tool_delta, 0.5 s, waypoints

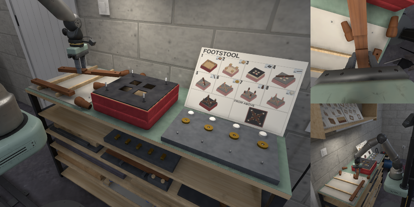R -373 317 871, -1 100 0, -18 0 -98, 35. Base. Camera 457, 1 51 86, 100 -2 0

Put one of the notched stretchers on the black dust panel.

R681550478500501467490
